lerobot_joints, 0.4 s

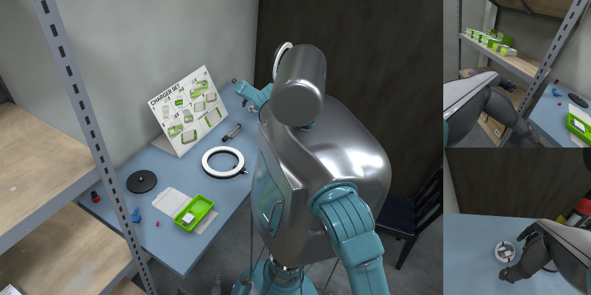R joints -34 32 69 75 4 -83 119, -85 -792 67, 6 -41 -91, -99 -13 -1, 50, tips 15 2 124, 15 91 126, 6 43 74. L joints -15 40 -11 122 63 -29 40, 372 151 126, 9 -87 -49, -99 -12 1, 96, tips 15 12 123, 21 -106 124, 4 -106 125. Torso joints 406. Base. Camera 391 576 1037, -16 -73 -67, -97 23 -1
{"right_j1.pos": -34.4, "right_j2.pos": 32.5, "right_j3.pos": 69.1, "right_j4.pos": 74.9, "right_j5.pos": 4.1, "right_j6.pos": -82.5, "right_j7.pos": 119.3, "right_grip.pos": 52, "right_thumb_x.pos": 15.4, "right_thumb_y.pos": 2.0, "right_thumb_z.pos": 124.2, "right_index_x.pos": 14.9, "right_index_y.pos": 90.8, "right_index_z.pos": 125.6, "right_middle_x.pos": 6.4, "right_middle_y.pos": 43.5, "right_middle_z.pos": 74.0, "left_j1.pos": -15.0, "left_j2.pos": 40.3, "left_j3.pos": -10.6, "left_j4.pos": 122.4, "left_j5.pos": 62.6, "left_j6.pos": -29.1, "left_j7.pos": 39.6, "left_grip.pos": 100, "left_thumb_x.pos": 15.2, "left_thumb_y.pos": 12.0, "left_thumb_z.pos": 123.1, "left_index_x.pos": 21.2, "left_index_y.pos": -105.7, "left_index_z.pos": 124.2, "left_middle_x.pos": 4.1, "left_middle_y.pos": -106.2, "left_middle_z.pos": 125.3, "t1.pos": 405.7, "forward.pos": 0.0, "left.pos": 0.0, "turn_left.pos": 0.0}

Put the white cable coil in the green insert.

{"right_j1.pos": -33.5, "right_j2.pos": 34.1, "right_j3.pos": 69.0, "right_j4.pos": 65.0, "right_j5.pos": 3.8, "right_j6.pos": -74.9, "right_j7.pos": 118.2, "right_grip.pos": 52, "right_thumb_x.pos": 15.3, "right_thumb_y.pos": 2.1, "right_thumb_z.pos": 124.2, "right_index_x.pos": 15.0, "right_index_y.pos": 91.0, "right_index_z.pos": 125.6, "right_middle_x.pos": 6.4, "right_middle_y.pos": 43.8, "right_middle_z.pos": 73.7, "left_j1.pos": -15.0, "left_j2.pos": 40.3, "left_j3.pos": -10.6, "left_j4.pos": 122.4, "left_j5.pos": 62.6, "left_j6.pos": -29.1, "left_j7.pos": 39.6, "left_grip.pos": 100, "left_thumb_x.pos": 15.1, "left_thumb_y.pos": 11.9, "left_thumb_z.pos": 123.1, "left_index_x.pos": 21.2, "left_index_y.pos": -105.6, "left_index_z.pos": 124.3, "left_middle_x.pos": 4.1, "left_middle_y.pos": -106.1, "left_middle_z.pos": 125.3, "t1.pos": 405.7, "forward.pos": 0.0, "left.pos": 0.0, "turn_left.pos": 0.0}
